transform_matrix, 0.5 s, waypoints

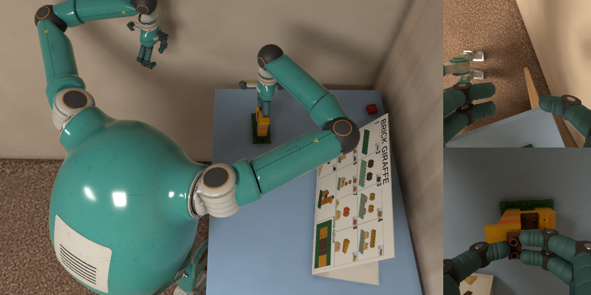R 476 -157 149, -2 0 -100, 85 53 -2, 9, tips 0 -16 129, 12 10 131, -12 10 131. L 441 238 201, -1 0 -100, 100 6 -1, 45, tips 0 32 129, 12 -30 130, -12 -30 130. Base. Camera -273 -475 1253, 43 28 -86, 52 -85 -2
right matrix: -0.534 0.845 -0.020 0.476 0.846 0.534 -0.001 -0.157 0.009 -0.017 -1.000 0.149; gripper: 0.009; thumb: 0.000 -0.016 0.129; index: 0.012 0.010 0.131; middle: -0.012 0.010 0.131
left matrix: -0.056 0.998 -0.009 0.441 0.998 0.056 0.004 0.238 0.005 -0.009 -1.000 0.201; gripper: 0.045; thumb: 0.000 0.032 0.129; index: 0.012 -0.030 0.130; middle: -0.012 -0.030 0.130
base: 0.000 0.000 0.000

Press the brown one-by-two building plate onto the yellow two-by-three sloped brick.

right matrix: -0.534 0.845 -0.020 0.476 0.845 0.534 -0.001 -0.156 0.009 -0.018 -1.000 0.139; gripper: 0.000; thumb: 0.000 0.002 0.118; index: 0.012 -0.005 0.122; middle: -0.012 -0.004 0.122
left index: 0.012 -0.031 0.130
